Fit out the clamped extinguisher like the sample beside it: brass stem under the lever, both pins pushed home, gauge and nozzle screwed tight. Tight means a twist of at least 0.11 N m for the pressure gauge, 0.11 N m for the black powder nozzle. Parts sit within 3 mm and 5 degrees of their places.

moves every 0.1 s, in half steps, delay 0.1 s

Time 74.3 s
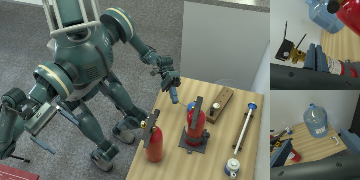C553 R422711361577544454447502415110e342750375 L518762425518512402469595506003e487801533

L498490466494494465500
L506490473493494470500
L509490482495494475500
L509492489497496482500
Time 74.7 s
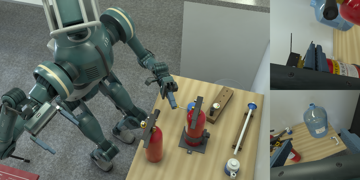C553 R422711361577544454447502415110e342750375 L518759418524502403493600501003e486802529

L509492494499498487500
hold
hold
hold
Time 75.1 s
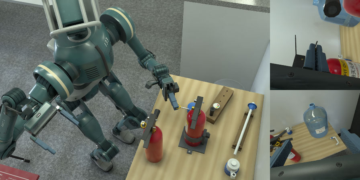C553 R422711361577544454447502415110e342750375 L519758417526500403501600500003e487802529

L508482495
L516464489500498500500
L515466491502498501500
L510480495
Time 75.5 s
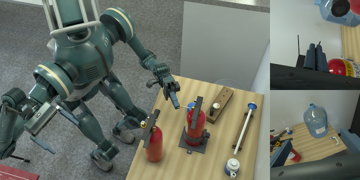C553 R422711361577544454447502415110e342750375 L521754415526500404500600500003e490800524

L512490496
L519498493
L521500492
L519502493
